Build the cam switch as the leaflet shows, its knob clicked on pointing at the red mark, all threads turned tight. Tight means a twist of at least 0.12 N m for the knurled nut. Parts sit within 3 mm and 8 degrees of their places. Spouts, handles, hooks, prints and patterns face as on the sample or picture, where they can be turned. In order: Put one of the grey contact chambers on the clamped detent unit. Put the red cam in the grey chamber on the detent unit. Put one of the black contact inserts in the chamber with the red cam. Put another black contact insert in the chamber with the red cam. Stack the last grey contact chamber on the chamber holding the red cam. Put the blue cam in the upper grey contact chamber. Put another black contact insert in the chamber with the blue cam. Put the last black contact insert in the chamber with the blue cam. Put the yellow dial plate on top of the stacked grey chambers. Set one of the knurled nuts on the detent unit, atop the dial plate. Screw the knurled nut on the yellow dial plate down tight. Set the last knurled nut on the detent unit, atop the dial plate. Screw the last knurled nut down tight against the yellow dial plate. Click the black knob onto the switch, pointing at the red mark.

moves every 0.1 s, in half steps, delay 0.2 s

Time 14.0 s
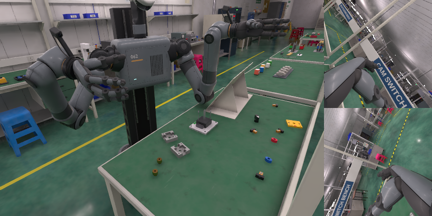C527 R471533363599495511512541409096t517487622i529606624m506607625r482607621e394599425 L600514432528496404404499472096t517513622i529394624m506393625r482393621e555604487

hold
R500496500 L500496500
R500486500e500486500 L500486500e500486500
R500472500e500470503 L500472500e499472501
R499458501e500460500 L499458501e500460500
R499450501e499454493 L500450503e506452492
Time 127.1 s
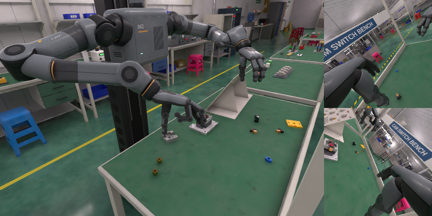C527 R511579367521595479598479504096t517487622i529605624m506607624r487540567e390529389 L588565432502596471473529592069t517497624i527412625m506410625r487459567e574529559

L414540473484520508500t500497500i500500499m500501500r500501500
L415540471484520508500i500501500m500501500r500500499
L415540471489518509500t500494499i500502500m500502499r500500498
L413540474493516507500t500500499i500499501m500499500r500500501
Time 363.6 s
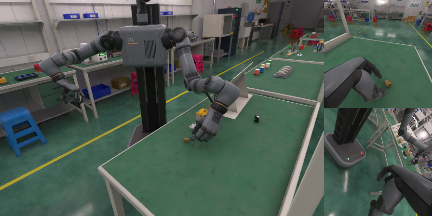C527 R369604474487596477599515507036t517510614i527582615m506544574r487540567e346557567 L528613401446581523517484597014t517476623i525435624m506456574r487460566e540589499

hold
L497502501
L483508500
L470512501
L477508501
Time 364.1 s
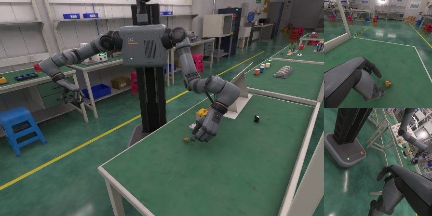C527 R369604474487596477599515507036t517510614i527582615m506544574r487540567e346557567 L528613401446581522517484597015t517476624i525432625m506456575r487460567e540589499

hold
hold
hold
L499502502
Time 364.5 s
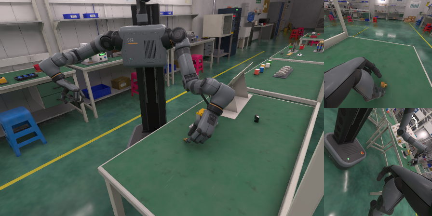C527 R369604474487596477599515507036t517510614i527582615m506544574r487540567e346557567 L524615401446581522517484597015t517476624i525432625m506456575r487460567e538590500

L496506502
L494508501
L496510502
L496510502
L494510501
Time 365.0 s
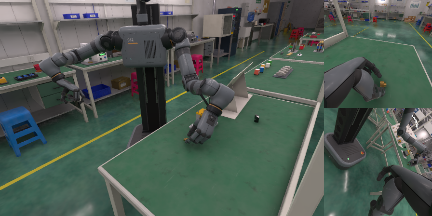C527 R369604474487596477599515507036t517510614i527582615m506544574r487540567e346557567 L523616402446581522517484597015t517476624i525432625m506456575r487460567e538591500

L494510501
L496510502
hold
L499504502
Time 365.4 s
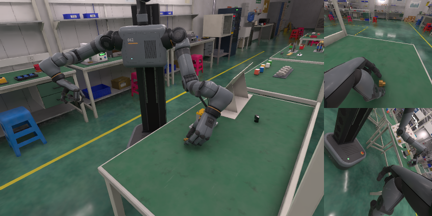C527 R369604474487596477599515507036t517510614i527582615m506544574r487540567e346557567 L522618402446581523517484597015t517476624i525432625m506456575r487460567e537591501

L500500500
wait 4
Li500500501
Lt500494500i500504501
Li500505500
Lt500494500i499507500
Lt500495500i499507500
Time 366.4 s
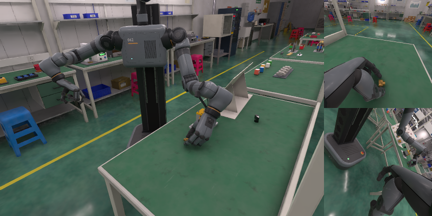C527 R369604474487596477599515507036t517510614i527582615m506544574r487540567e346557567 L522618402446581522517485597014t517475624i525433625m506456575r487460567e537591501

Lt500495500i500506500
Lt500497499i500504498
Lt501493498i499507497m500500498r500500498
Lt501491497i499509496m500500497r500500497
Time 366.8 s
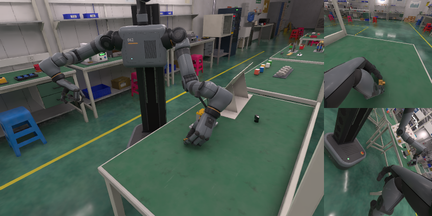C527 R369604474487596477599515507036t517510614i527582615m506544574r487540567e346557567 L522618402446581522517485597006t517470624i525439626m506456575r487460567e537591501

Lt501494498i500505498
Lm500500497r500500497
Lt502495499m500500497r500500497
Lm500500497
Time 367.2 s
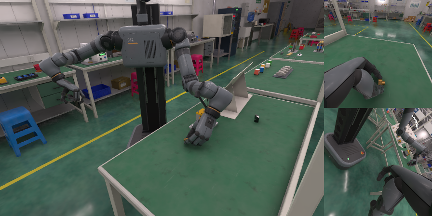C527 R369604474487596477599515507036t517510614i527582615m506544574r487540567e346557567 L522618402446581523517484597004t516469624i525440625m506456573r487460564e537591501

Lm500500497r500500497
L500490500
L499470502498500496500
L499460502493500488500m500500498r500499499
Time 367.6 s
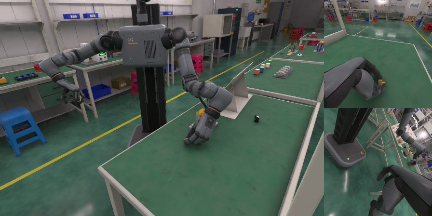C527 R369604474487596477599515507036t517510614i527582615m506544574r487540567e346557567 L522618402446581523517484597005t517469624i525439625m506456569r487460561e537591501

L496472502489500478500
L493486503486498471500
L492492504483498469500t501493498i499507498r500499499
L492494504483500469500t501492498i499508498m500499498
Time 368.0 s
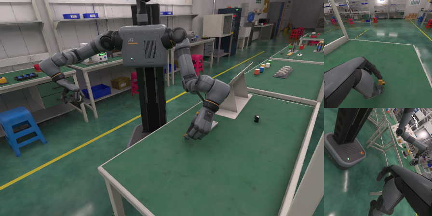C527 R369604474487596477599515507036t517510614i527582615m506544574r487540567e346557567 L522612402454587518516488598005t517469624i525439625m506456567r487459559e537592502

L492496504484500467500t501490497i499509497r500499498
L493498503484498467500t502490497i499510497m500499498
L493498503483498469500t502489497i499511496
L492500504483500469500t503489497m500500499
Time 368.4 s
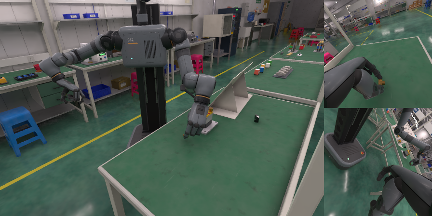C527 R369604474487596477599515507036t517510614i527582615m506544574r487540567e346557567 L521612403476597506513497599005t516469623i525439625m506455565r487458558e537595508

L492500504484500467500
L492500504484498467500r500499499
L493498503483498469500
L493500503483500469500
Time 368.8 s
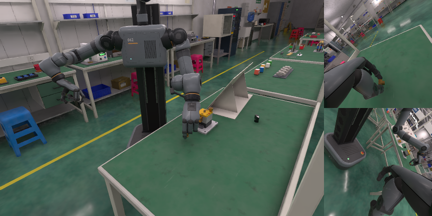C527 R369604474487596477599515507036t517510614i527582615m506544574r487540567e346557567 L520611403501600493512507599004t516468623i525440625m506455564r487458557e537597512

L495500504484500467500
L494502505484498467500
L492502504483498469500
L493502503483500469500
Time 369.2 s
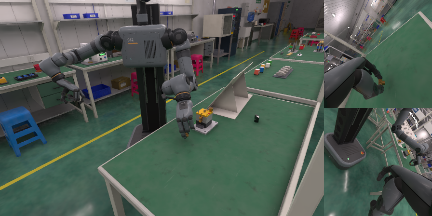C527 R369604474487596477599515507036t517510614i527582615m506544574r487540567e346557567 L520611403522596482514516598004t516468623i525440625m506455564r486457556e538599516

L493502503484500467500
L493502503484498467500
L495502504483498469500
L495504504483500469500
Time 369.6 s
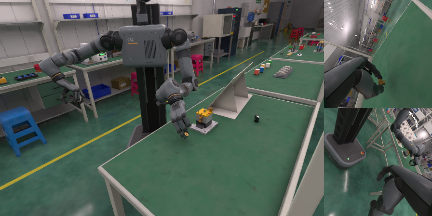C527 R369604474487596477599515507036t517510614i527582615m506544574r487540567e346557567 L519611403547582469519525595004t516468623i525440625m506455564r486457556e539600519

L496506502486500471500
L497512501489500478500
L497522501492500487500
L499522502496500492500
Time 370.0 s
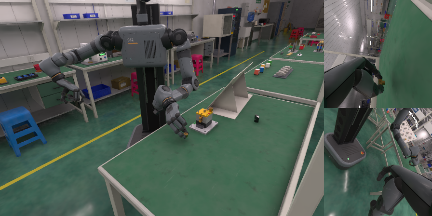C527 R369604474487596477599515507036t517510614i527582615m506544574r487540567e346557567 L518611404565565460524532592004t516468623i525440625m506455564r486457556e540600520

L500512500
Lt502493498i499508498
Lt502496499i499505499r500501501
Lm500500501
